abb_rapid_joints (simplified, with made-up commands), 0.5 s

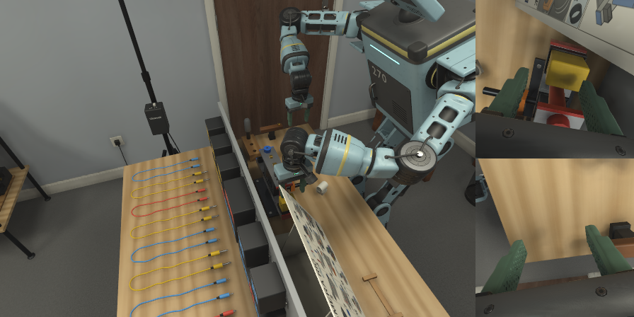R joints 117 36 -118 119 -99 66 -10, 393 -154 106, 0 0 -100, 100 7 0, 69. L joints 90 35 -65 75 70 -97 -53, 590 268 159, 0 0 -100, 100 3 0, 59. Torso joints 452. Base. Camera 857 885 937, -12 -73 -68, -97 24 -9
T_ROB_R: MoveAbsJ [116.6,36.2,-118.2,119.2,-98.7,66.3,-10.1], v10, fine, tool0;
T_ROB_R: g_MoveTo 69.2;
T_ROB_L: MoveAbsJ [90.4,35.1,-65.5,75.1,70.2,-97.0,-53.1], v10, fine, tool0;
T_ROB_L: g_MoveTo 59.2;
Set_torso [452.3];
Set_base [0.0,0.0,0.0];

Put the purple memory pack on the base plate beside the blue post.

T_ROB_R: MoveAbsJ [111.7,17.0,-113.2,112.1,-98.6,68.5,2.9], v300, fine, tool0;
T_ROB_L: MoveAbsJ [79.6,42.7,-63.9,103.5,68.2,-98.5,-19.1], v300, fine, tool0;
Set_base [0.1,0.0,0.0];
